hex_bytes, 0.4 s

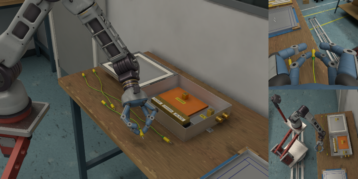R 37 657 780, 24 59 -77, -96 2 -29, 30, tips 18 -23 130, 18 23 131, -18 11 147, -18 -11 147. Base. Camera 758, 1 54 84, 100 -2 0

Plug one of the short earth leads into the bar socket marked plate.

A917CF9585CB5D6A08C2D800800800800800800800800800800800800800800800
